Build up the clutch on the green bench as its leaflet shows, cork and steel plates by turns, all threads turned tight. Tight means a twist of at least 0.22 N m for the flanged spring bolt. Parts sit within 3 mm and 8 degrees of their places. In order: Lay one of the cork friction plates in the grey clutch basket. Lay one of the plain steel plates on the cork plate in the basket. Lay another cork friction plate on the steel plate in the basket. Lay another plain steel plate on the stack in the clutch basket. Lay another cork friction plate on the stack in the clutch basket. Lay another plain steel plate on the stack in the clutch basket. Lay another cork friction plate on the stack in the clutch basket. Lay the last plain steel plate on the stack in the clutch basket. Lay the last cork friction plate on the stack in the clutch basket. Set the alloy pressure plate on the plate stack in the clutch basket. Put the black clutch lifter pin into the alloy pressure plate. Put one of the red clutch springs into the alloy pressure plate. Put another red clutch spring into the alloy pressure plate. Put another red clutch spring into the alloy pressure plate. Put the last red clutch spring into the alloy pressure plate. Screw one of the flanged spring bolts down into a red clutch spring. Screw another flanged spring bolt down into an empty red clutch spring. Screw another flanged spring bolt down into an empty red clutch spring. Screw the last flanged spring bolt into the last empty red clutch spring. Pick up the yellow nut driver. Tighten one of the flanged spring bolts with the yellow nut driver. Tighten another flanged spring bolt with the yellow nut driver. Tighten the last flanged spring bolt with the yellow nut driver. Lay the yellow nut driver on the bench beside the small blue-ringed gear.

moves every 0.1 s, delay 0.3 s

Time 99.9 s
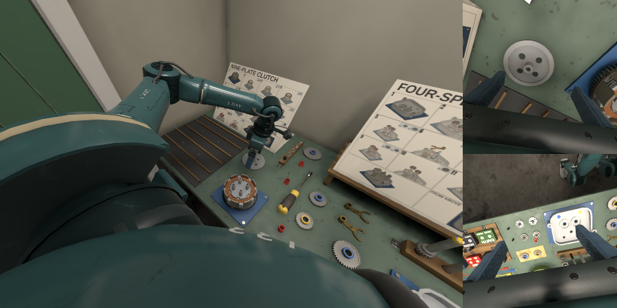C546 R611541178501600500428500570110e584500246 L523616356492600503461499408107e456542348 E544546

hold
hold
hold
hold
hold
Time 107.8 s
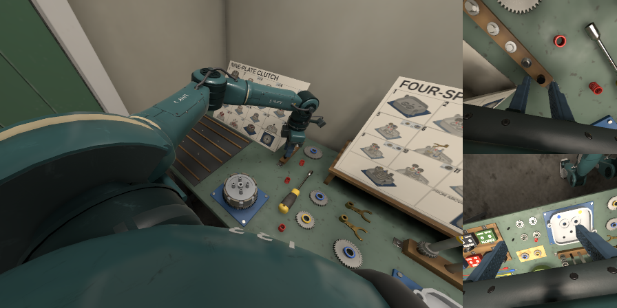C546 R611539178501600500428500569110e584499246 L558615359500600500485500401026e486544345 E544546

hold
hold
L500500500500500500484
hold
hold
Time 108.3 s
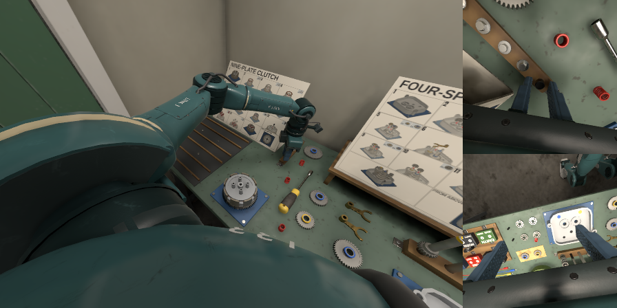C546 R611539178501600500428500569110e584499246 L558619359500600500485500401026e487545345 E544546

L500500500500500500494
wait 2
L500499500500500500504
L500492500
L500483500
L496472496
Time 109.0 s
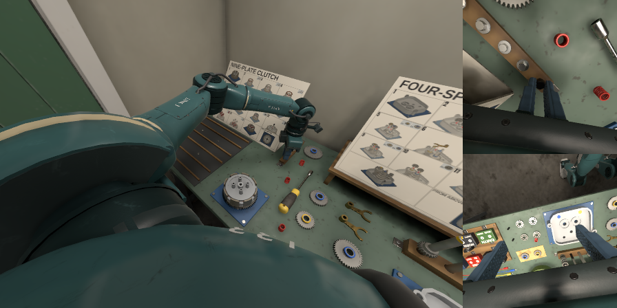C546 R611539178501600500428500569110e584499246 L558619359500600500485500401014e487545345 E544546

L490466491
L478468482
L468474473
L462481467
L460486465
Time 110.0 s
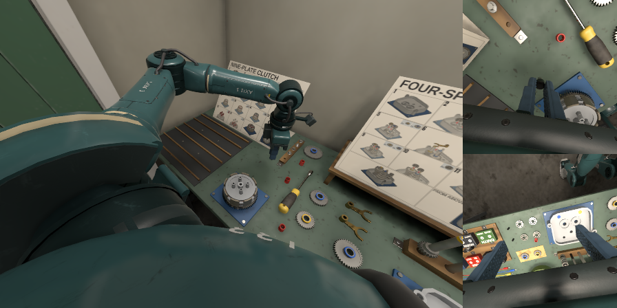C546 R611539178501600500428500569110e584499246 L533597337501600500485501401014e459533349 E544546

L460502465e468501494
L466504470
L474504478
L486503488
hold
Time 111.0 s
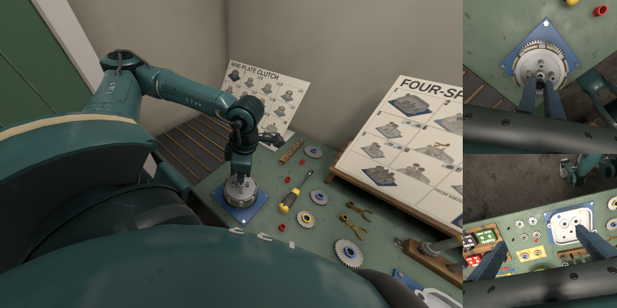C546 R611539178501600500428500569110e583499246 L508597316500600500485500401014e440534345 E544546

L499510499
L500509500
L500508500
L500508500
hold
hold
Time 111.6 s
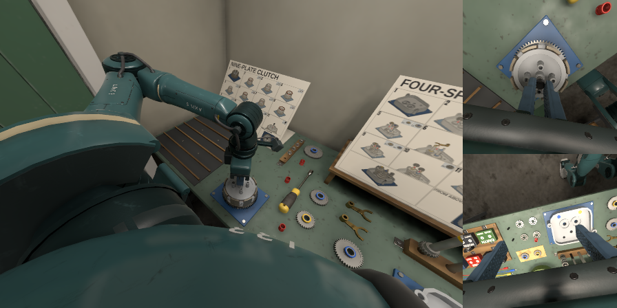C546 R611539178501600500428500569110e583499246 L508601316500600500485500401014e440535345 E544546

hold
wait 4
L500500501500500500512
hold
hold
hold
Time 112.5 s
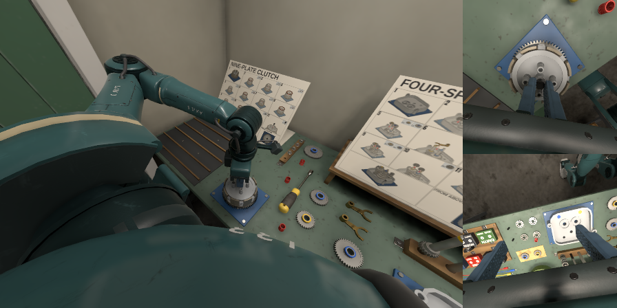C546 R611539178501600500428500569110e583499246 L508602316500600500485500401014e440536345 E544546

L507497502500500500505
L518491506
L531491510
L542495514
L548501516500503500500e546496506
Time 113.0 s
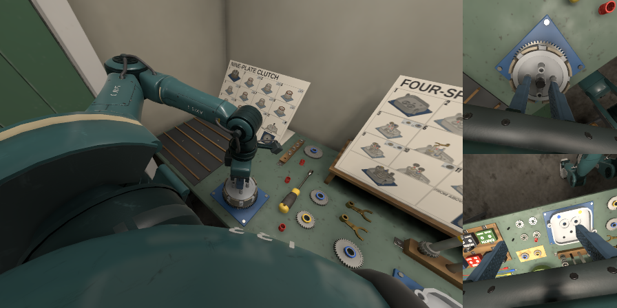C546 R611539178501600500428500569110e584499246 L510601317500600500485500401031e443535346 E544546

L549506516500507500500e546497504
L547511516500513499500
L545517515500521499500
L540523514500526499500
L535524512501529499500
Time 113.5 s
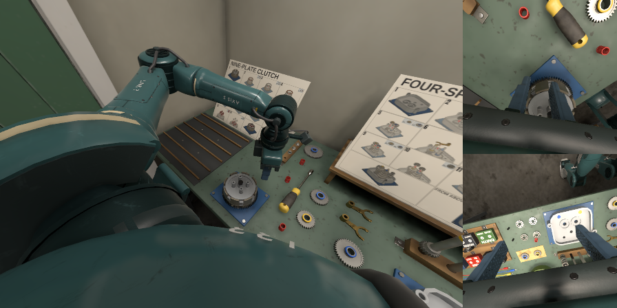C546 R611539178501600500428500569110e583499246 L535602325500600499475499403031e465534349 E544546

L528522510501527499500
L522518508500522500500
L514512505500514500500
L506505502
hold
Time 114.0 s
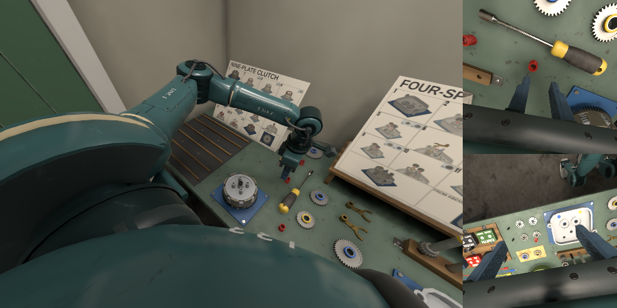C546 R611539178501600500428500569110e583499246 L551612330500600500438500422031e481541347 E544546

hold
hold
L500507500500500500497
L500514500500500500497
L500515500
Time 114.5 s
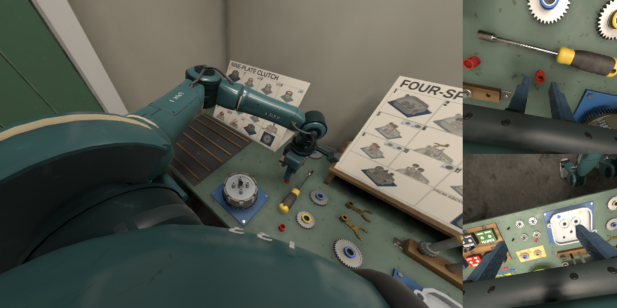C546 R611539178501600500428500569110e584499246 L554614331500600500431500427031e483541346 E544546

L500511500500500500484
L500506499
hold
L500502500
L500499500500500500492
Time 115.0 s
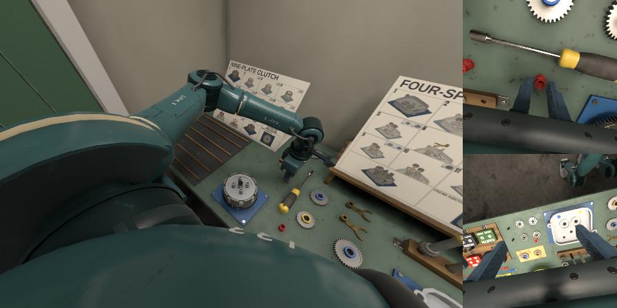C546 R611539178501600500428500569110e584499246 L554620331500600500431500427018e484544346 E544546

L500486500
L499471500
L493459499
L483457497
L470465494e470479505
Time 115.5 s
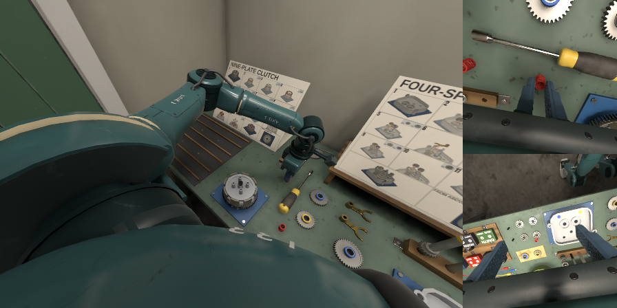C546 R611539178501600500428500569110e583499246 L554614331500600500431500427017e483541346 E544546

L459476492500501500500
L453483490500503500500
L453486490500506501500
L456492490500515501500
L461498491499524501500
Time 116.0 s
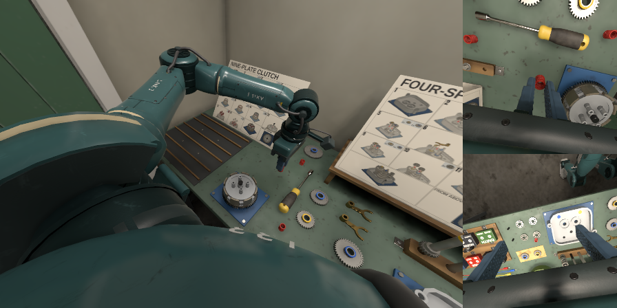C546 R611539178501600500428500569110e583499246 L537597328501600500430501429017e466532349 E544546

L466501493499528501500
L471502494500529500500
L473503495500529500500
L475503495500527500500e476500493
L479502495500523501500
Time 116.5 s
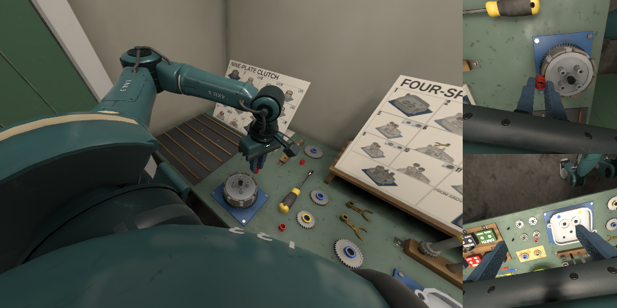C546 R611539178501600500428500569110e583499246 L516596323501600500406501467017e447533347 E544546

L485501496500517500500
L492501498500509500500
L497500500500503500500
hold
hold
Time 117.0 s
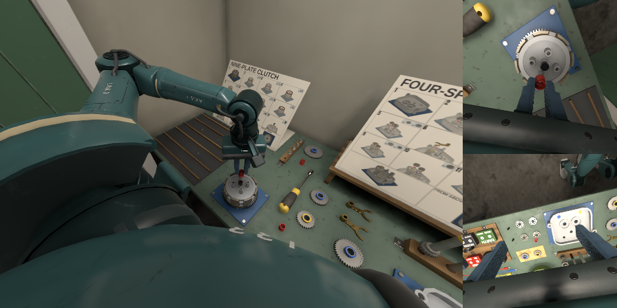C546 R611538178501600500428500569110e583499246 L508596321501600500400501497017e437534344 E544546

L501505500
L501510501
L500512501
L500511500
L500511500
L500510500
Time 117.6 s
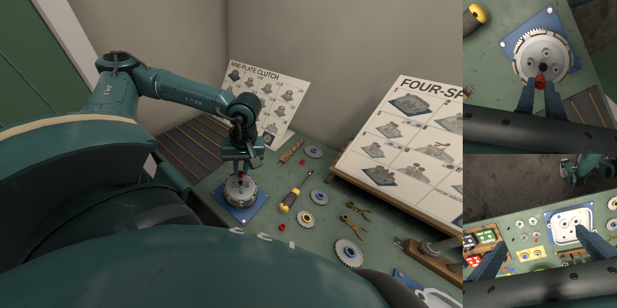C546 R611538178501600500428500569110e583499246 L508599322500600500400500497017e437535344 E544546

L500507500
hold
hold
hold
L500501500500500500510
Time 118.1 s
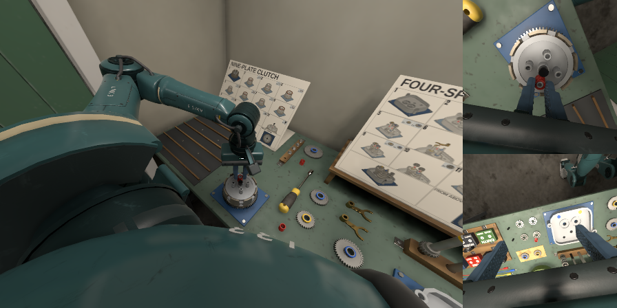C546 R611539178501600500428500569110e583499246 L508603322500600500400500497017e438536345 E544546

L500501500500500500506
hold
hold
L505495503500500500508
L513488507
L525486512
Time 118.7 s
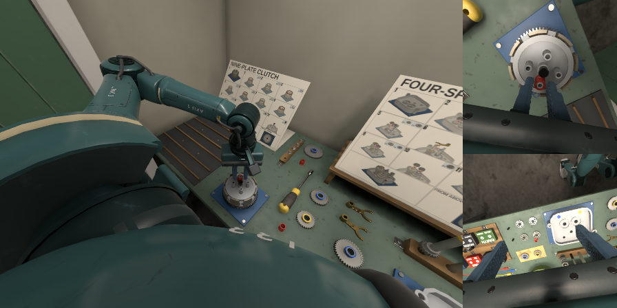C546 R611538178501600500428500569110e583499246 L508604322500600500400500497023e438536345 E544546

L537492517
L545499521e543495508
L546503522
L546505522
L546507521
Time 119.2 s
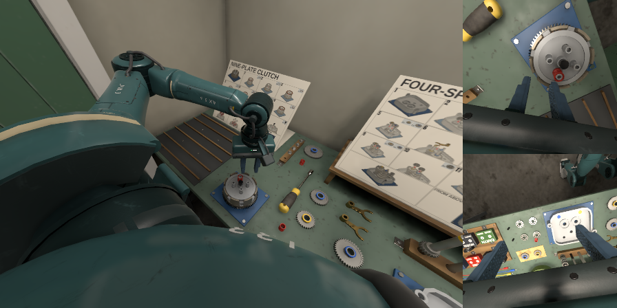C546 R611538178501600500428500569110e583499246 L523599329500600500400500497031e451533348 E544546

L546511522
L545514522
L544516521
L544516521
L544516521
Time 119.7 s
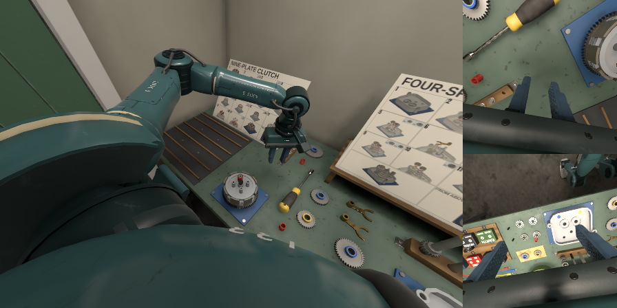C546 R611538178501600500428500569110e583498246 L545602339500600500400500497031e474535348 E544546

L543516521
L538515518
L531512515
L520508510
L509504505
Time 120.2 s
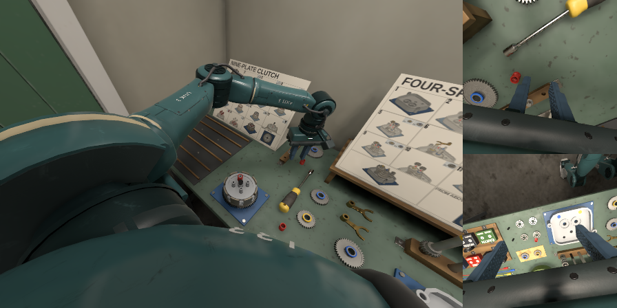C546 R611538178501600500428500569110e583498246 L567610350500600499400500497031e496542341 E544546

hold
hold
hold
L499507500
L499513500
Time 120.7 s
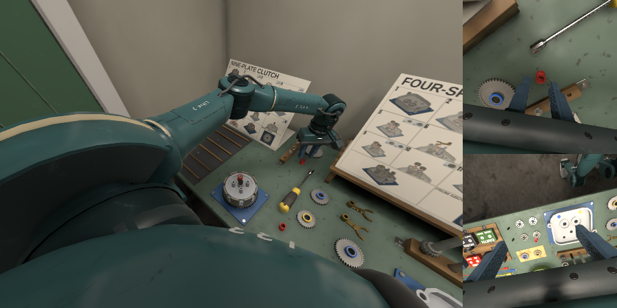C546 R611538178501600500428500569110e583498246 L575613353500600500400500497031e503544338 E544546

L499514500
L499511500
L499507500
hold
hold
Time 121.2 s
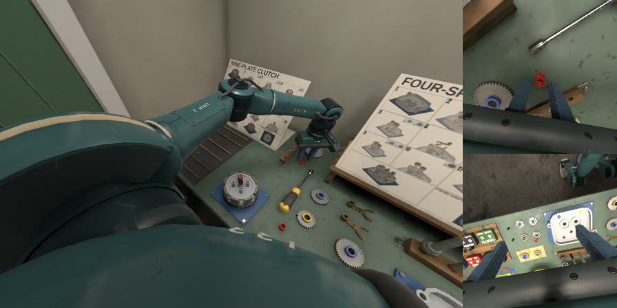C546 R611538178501600500428500569110e583498246 L574618353500600500400500497031e503547337 E544546

L500500500500500500481
hold
hold
hold
L500497500
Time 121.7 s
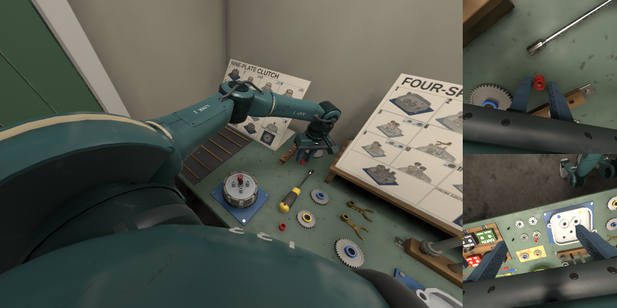C546 R611538178501600500428500569110e583498246 L574619353500600500400500497019e503547337 E544546

L500483500
L499468499
L491459495500500500490
L482459488
L470470481
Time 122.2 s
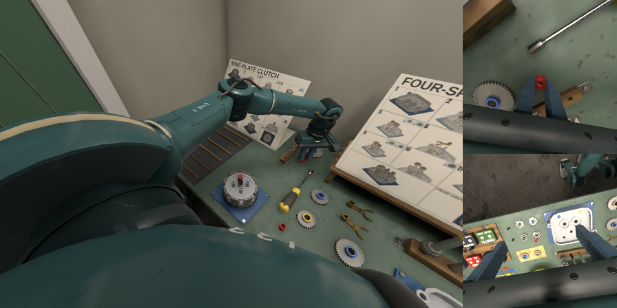C546 R611538178501600500428500569110e583498246 L574612353500600500400500497017e501544338 E544546

L460483474
L455491471
L454493471
L455494471
L455494471e461493505
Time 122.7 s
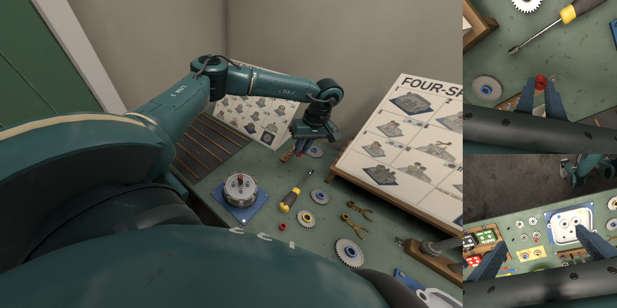C546 R611538178501600500428500569110e583498246 L558598342501600501400501497017e483535346 E544546

L455493470e462494503
L455493470e463494501
L454496471
L454499471
L455502471
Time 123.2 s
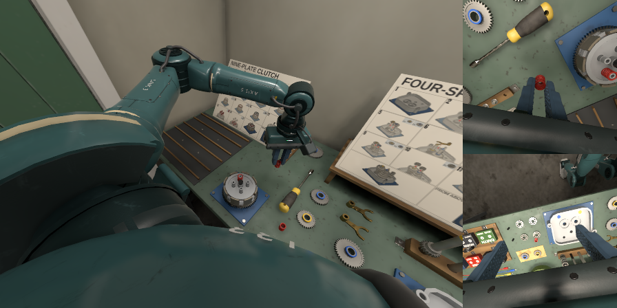C546 R611538178501600500428500569110e583498246 L534595327501600501400501497017e463532349 E544546

L457503472
L464504476
L473503481
L485502490
hold
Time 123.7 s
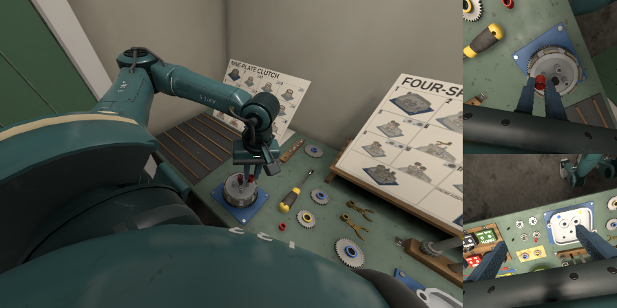C546 R611538178501600500428500569110e583498246 L512595313501600501400501497017e445533347 E544546

hold
L500500500
L500501500
L500505500
L501509500
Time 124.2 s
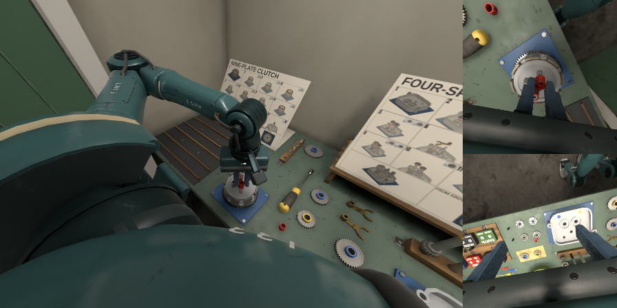C546 R611538178501600500428500569110e583498246 L508596310500600500400500497017e443534346 E544546

L501511500
L500511500
L500511500
L500511500e500501501
L500507500
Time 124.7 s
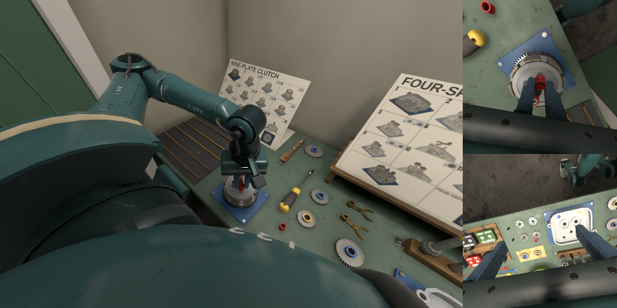C546 R611538178501600500428500569110e583498246 L508600310500600500400500497017e443536346 E544546

L500502500
hold
hold
L500500500500500500510
L500500500500500500506
hold
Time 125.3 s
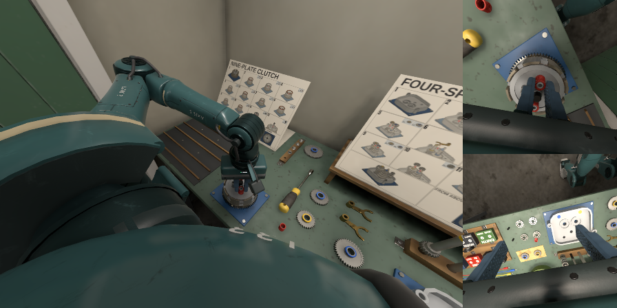C546 R611538178501600500428500569110e583498246 L508603310500600500400500497017e444537346 E544546

hold
L505495497500500500508
L514487492
L526486484500498500500
L538494475500495500500
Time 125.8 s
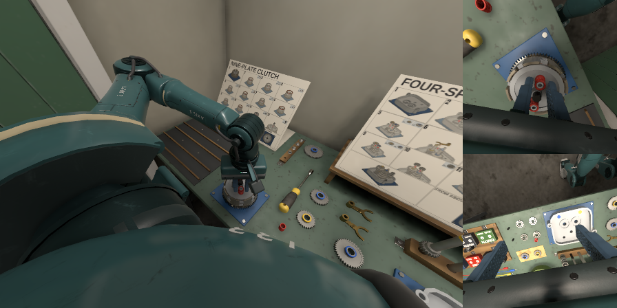C546 R611538178501600500428500569110e583498246 L509603310500600500400500497027e445537347 E544546

L539503473500487500500e562498503
L532508477500477500500
L523509483500471500500
L517510487499469500500
L514510490500468499500
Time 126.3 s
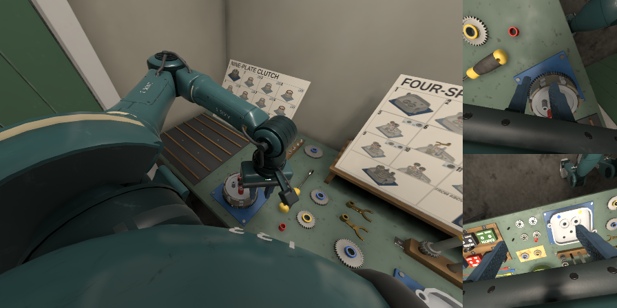C546 R611538178501600500428500569110e583498246 L525601299500600501402500479031e470535348 E544546

L511510491500468499500
L510510492500469500500e516506496
L509510493500469500500e513507497
L508510494500468500500e511507497
L508509494500468500500
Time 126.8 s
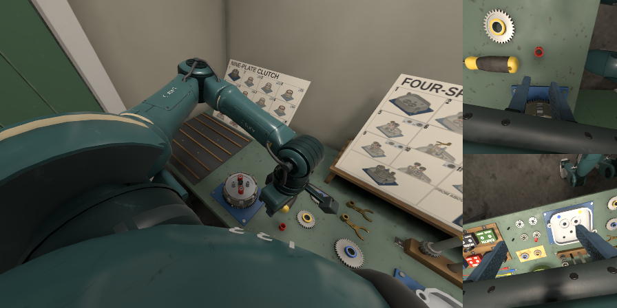C546 R611538178501600500428500569110e583498246 L532605294500600500425500434031e482539347 E544546

L508509494500469500500
L508510494500469500500
L508509494500472500500
L506507495500477500500
L504505497500484500500
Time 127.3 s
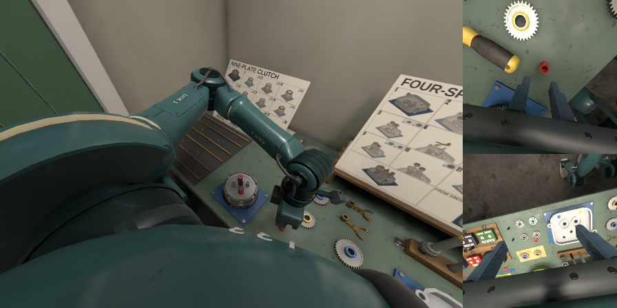C546 R611538178501600500428500569110e583498246 L537611290500600500473500404031e488544345 E544546

hold
hold
hold
L499507499
L499513499
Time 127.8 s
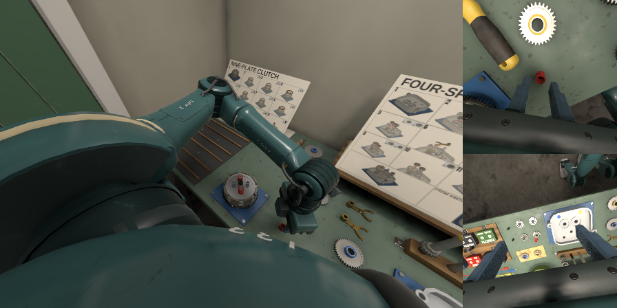C546 R611538178501600500428500569110e583498246 L539613289500600500503500400031e490547344 E544546

L499515499
L500511500
L500506499
hold
hold
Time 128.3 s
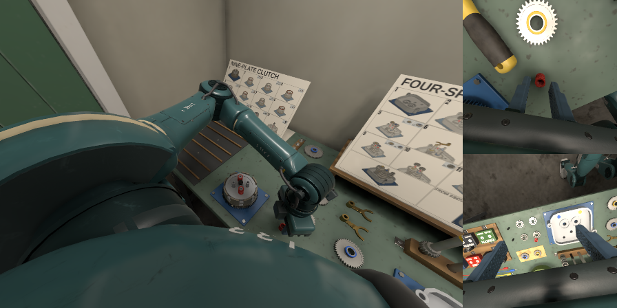C546 R611538178501600500428500569110e583498246 L539618288500600500502500400031e490550343 E544546

L500500500500500500481
hold
hold
hold
L500498500
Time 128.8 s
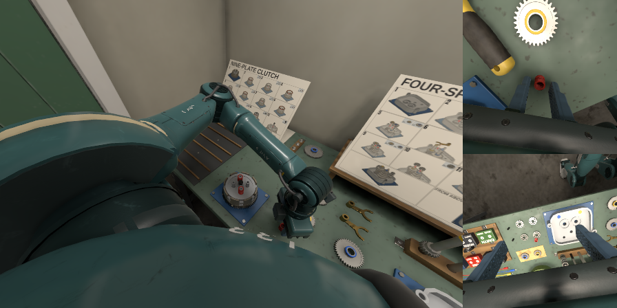C546 R611538178501600500428500569110e583498246 L539619288500600500502500400023e490550343 E544546

L500486500
L499471501e498480504
L496460505500500500490
L492457510
L484462519
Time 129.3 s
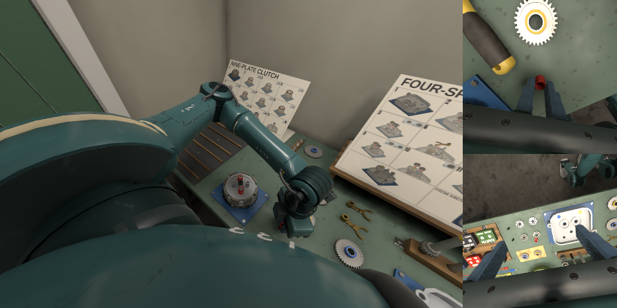C546 R611538178501600500428500569110e583498246 L539613288500600500502500400017e490546344 E544546

L476471527
L470481533
L468489535
L468497536
L469502534
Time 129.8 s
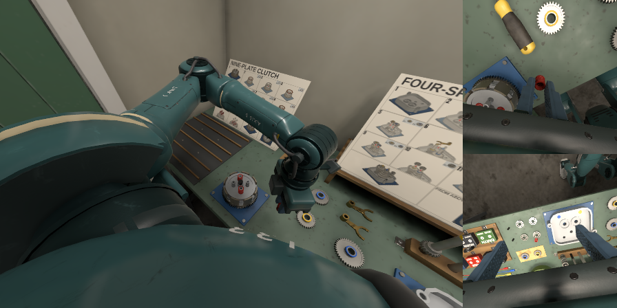C546 R611538178501600500428500569110e583498246 L531596297500600500502500400017e472536348 E544546

L474504528
L481503521501500500500
L490502512
hold
hold
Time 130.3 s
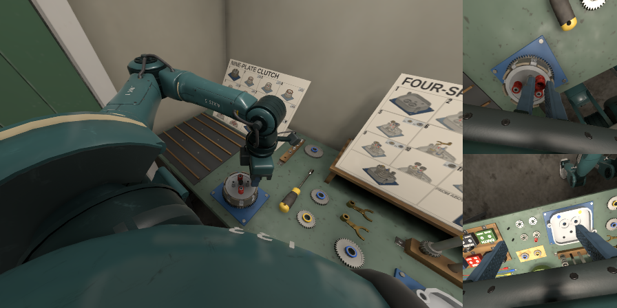C546 R611537178501600500428500569110e583498246 L515595314500600499502499400017e447537347 E544546

hold
hold
L500504499
L500509499e501500500
L500512499
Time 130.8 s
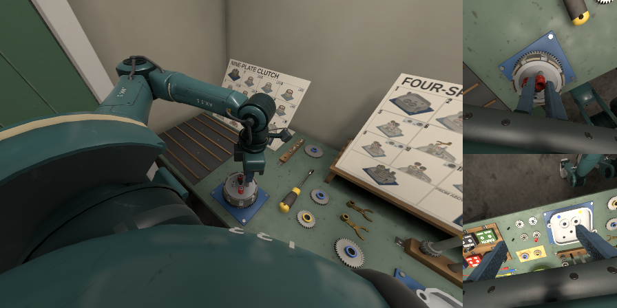C546 R611538178501600500428500569110e583498246 L514596316500600500502500400017e446537347 E544546

L500511500
L499511500
L500510500
L500507500
hold
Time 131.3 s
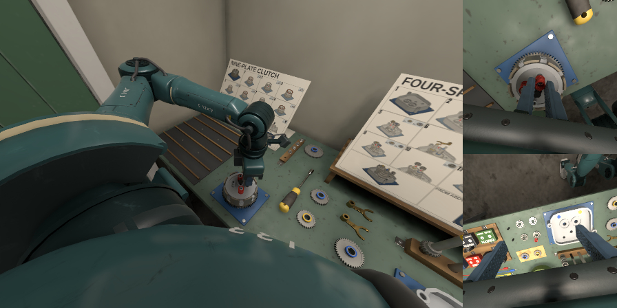C546 R611537178501600500428500569110e583498246 L514601316500600500502500400017e446538347 E544546

hold
L500500500500500500510
L500500500500500500506
hold
hold
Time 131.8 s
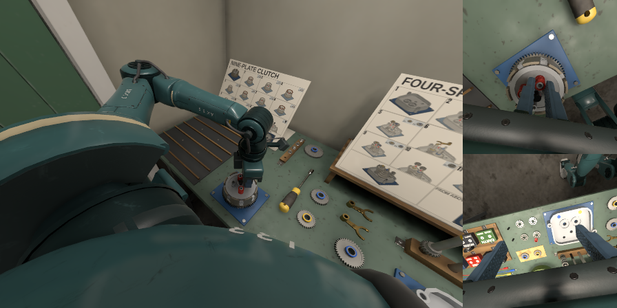C546 R611537178501600500428500569110e583498246 L514603316500600500502500400026e446539347 E544546

L500498500
L500492500
L500484500
L500482500
L500485500
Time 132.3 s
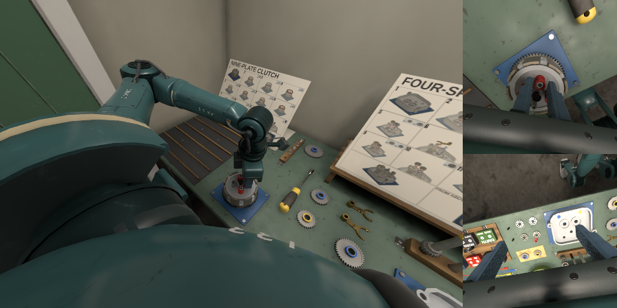C546 R611537178501600500428500569110e583498246 L514601316500600500502500400023e446539347 E544546

L500492500
hold
hold
L500500500
B499498500
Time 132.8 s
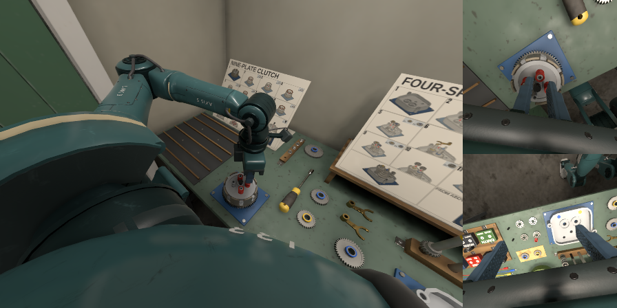C546 R611537178501600500428500569110e583498246 L514595316500600500502500400023e446537347 E544546

B499495500
B500491500
B500487500
B499484500
B499480500
B499477500
B499474500
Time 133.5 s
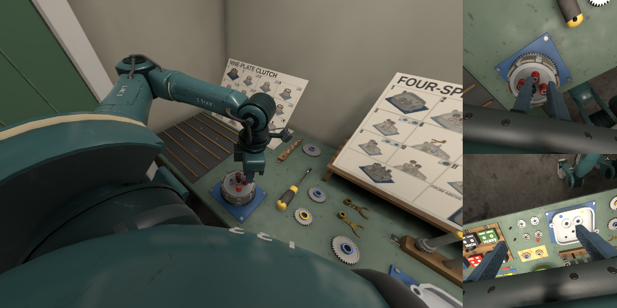C546 R611537178501600500428500569110e583498246 L514595316500600500502500400023e446536347 E544546

B499471500
B499469500
B499466500
B499464500
B499463500
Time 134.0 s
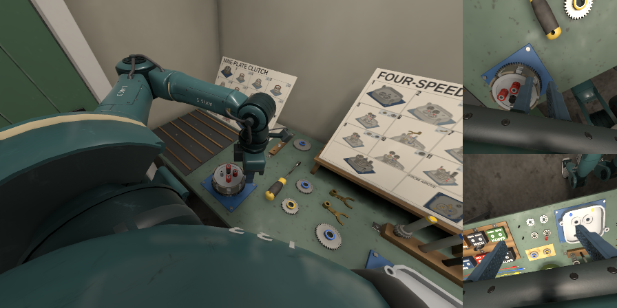C546 R611537178501600500428500569110e585498244 L514595316500600500502500400023e447537346 E544546

B499462500
B498461500
B498460500
B498460500
B499460500
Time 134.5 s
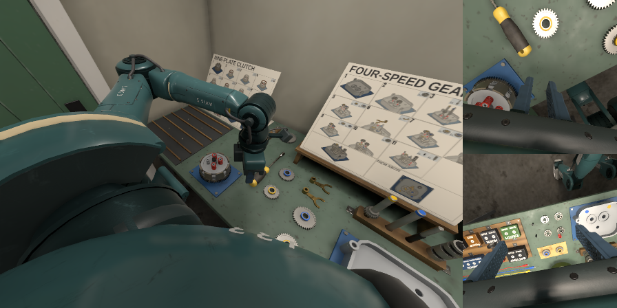C546 R611537178501600500428500569110e585498244 L514595316500600500502500400023e447537345 E544546

B499460500
B499461500
B499463500
B499465500
B498466500
